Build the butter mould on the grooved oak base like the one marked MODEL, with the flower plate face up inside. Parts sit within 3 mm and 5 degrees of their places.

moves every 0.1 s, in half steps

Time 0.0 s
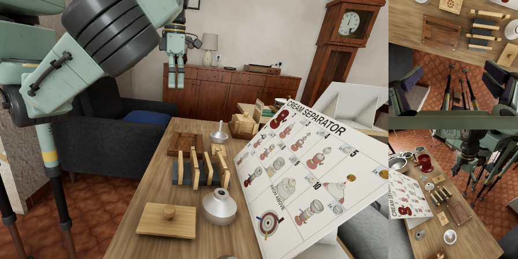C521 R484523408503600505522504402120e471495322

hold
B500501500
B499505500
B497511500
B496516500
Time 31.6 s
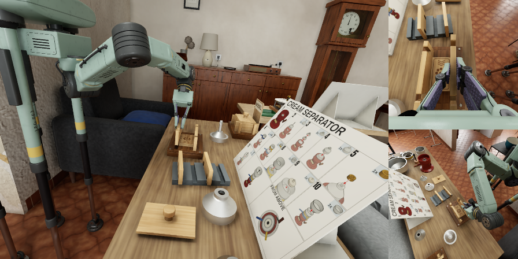C521 R490567432498576435400500503011e455498392

R500506500504500500500
R500510500504500500500
R500512500504500500500
R500512500504500500500
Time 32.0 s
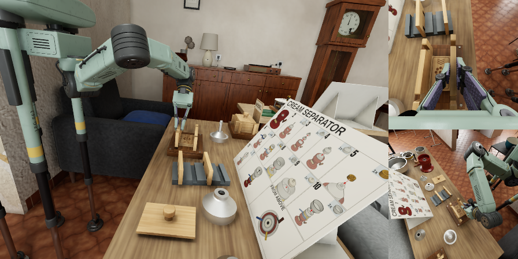C521 R490569432498578438400500503011e455499390

R500510500
R500506498
R500504496
R500506496
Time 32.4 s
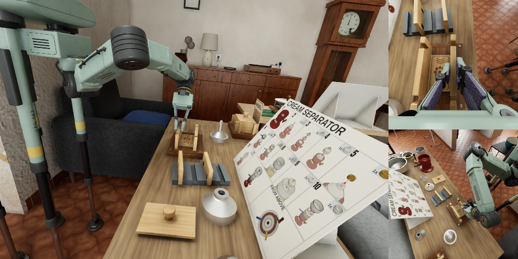C521 R490570432498579438400500503011e455500390

R500508500498500500500
R500508502496500500500
R500508504494500500500
R500508504
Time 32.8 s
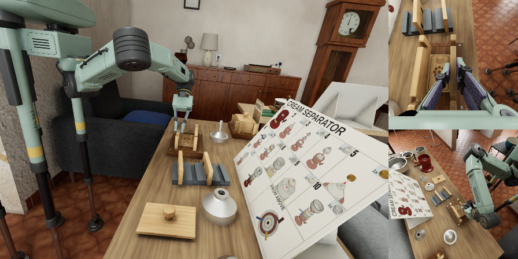C521 R490572432498578437400500503011e456501391

R500504502498500500500
hold
hold
R500502500500500500515
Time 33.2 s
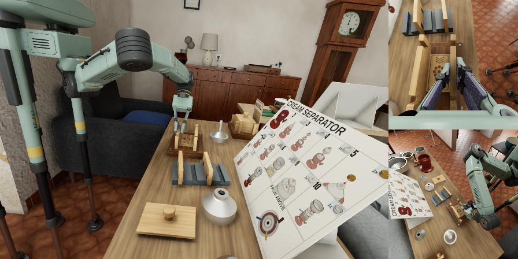C521 R490573432498576436400500503011e457501392

R500500500
hold
hold
hold
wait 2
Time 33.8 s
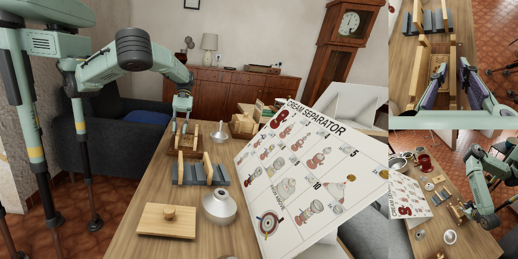C521 R490573432498576435400500503027e457501392

R500484500
R500466500
R500446496
R501440490
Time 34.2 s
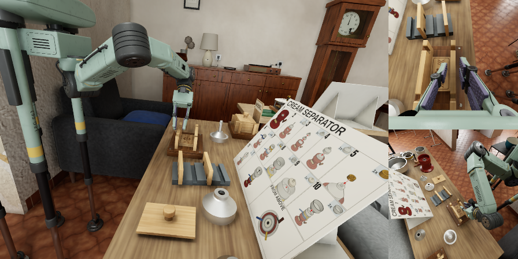C521 R490568432498576436400500503026e455497392

R504454468504498500500e466482472
R506476442506496500500e455496451
R510492418506494500500e442502436
R510500406508492501500
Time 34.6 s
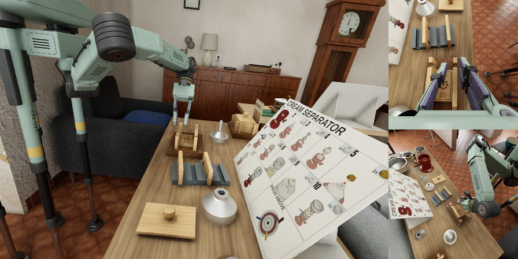C521 R491559420500579439400500500026e445495382

R511502402508492501500
R511502400508492501503
R511504400508492501503
R510504404508492499500
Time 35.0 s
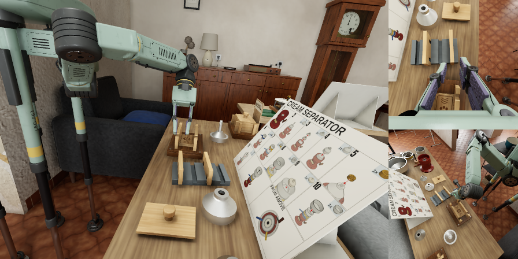C521 R494559401502583444400499495029e429497369

R510502412506494498500
R509504422506494500500
R505510450504496500500
R504516472
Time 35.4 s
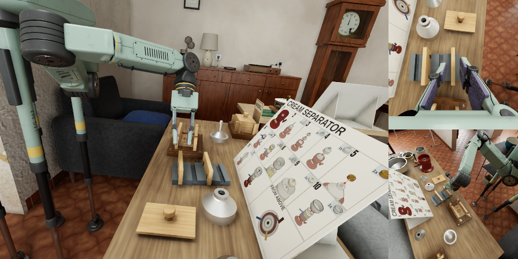C521 R496561382505586449400500490029e418500363

R501516488
R500512498
R500506502
hold
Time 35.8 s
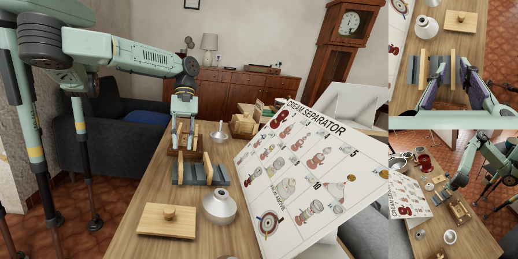C521 R496564381505586448400500490029e418502362

hold
hold
hold
R502514494
R503530490
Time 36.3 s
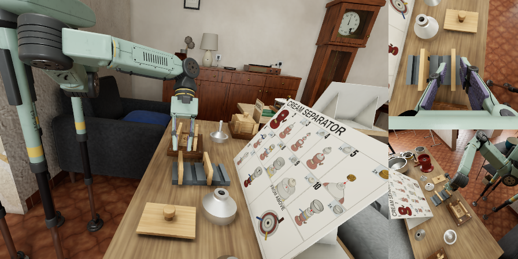C521 R496566380505586448400500490030e418502362

R501544492
R498550496
R500542498e505528490
R500530500502500500471
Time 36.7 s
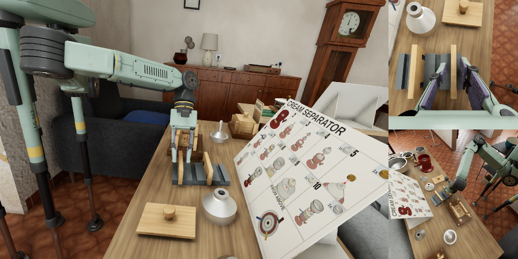C521 R496574379505585448400500490029e419507360

R500518500
R500508500
hold
hold
